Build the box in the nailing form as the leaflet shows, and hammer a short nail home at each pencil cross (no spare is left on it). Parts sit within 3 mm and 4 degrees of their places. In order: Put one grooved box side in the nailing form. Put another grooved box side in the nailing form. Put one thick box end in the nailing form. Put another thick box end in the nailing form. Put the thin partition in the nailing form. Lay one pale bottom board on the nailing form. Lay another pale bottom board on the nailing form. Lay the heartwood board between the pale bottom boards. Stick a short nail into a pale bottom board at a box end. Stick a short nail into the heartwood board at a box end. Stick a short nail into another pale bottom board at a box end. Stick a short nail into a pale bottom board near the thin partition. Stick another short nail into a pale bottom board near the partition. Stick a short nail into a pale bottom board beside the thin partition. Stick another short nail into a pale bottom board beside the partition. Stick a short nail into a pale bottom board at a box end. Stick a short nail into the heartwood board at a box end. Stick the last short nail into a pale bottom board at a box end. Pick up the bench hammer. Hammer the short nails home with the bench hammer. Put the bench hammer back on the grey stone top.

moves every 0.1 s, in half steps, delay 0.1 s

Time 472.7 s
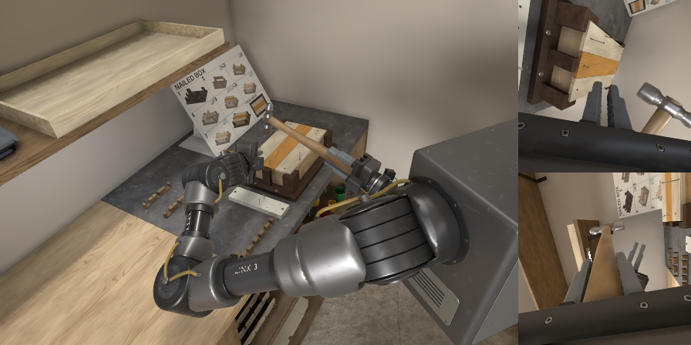C538 R534641446430479569485598515032e633683417 L489655469531544585515410541010e455646354

R494560508489502488500e508504494
R522400491523500519500e497494512
R531318481534500535500e481486525
R527328481534500537500e479484527
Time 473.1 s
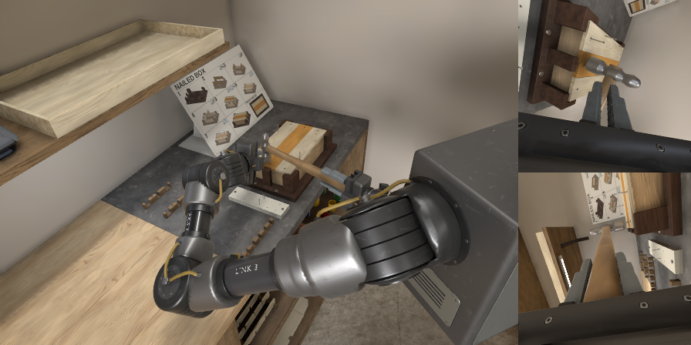C538 R532656447429492570495600506032e636684415 L489655469530544585515410541010e455646353

R517402485521500523500
R508466496
hold
hold
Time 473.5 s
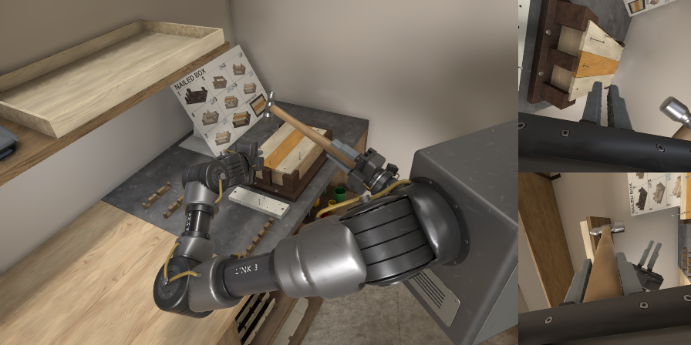C538 R536635444432472568481596520032e633683418 L489655469531544585515410541010e455646354

hold
hold
R504496500504502506500
R500522504498504500500
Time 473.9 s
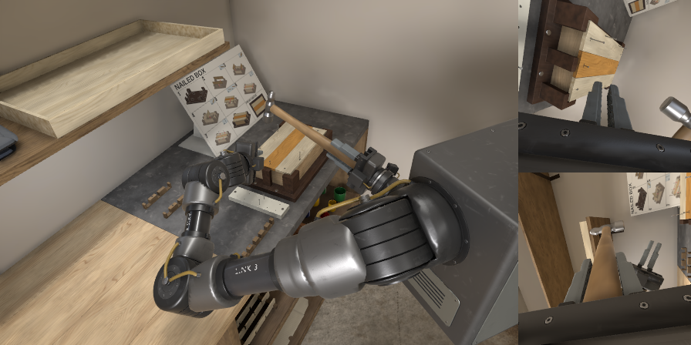C538 R536635445432472568480596519032e633682418 L489655469531544585515410541010e455646354

R477648517471504471500e513516469
R457754524445502444500e514518463
R477664513466500465500
R510460496511500514500
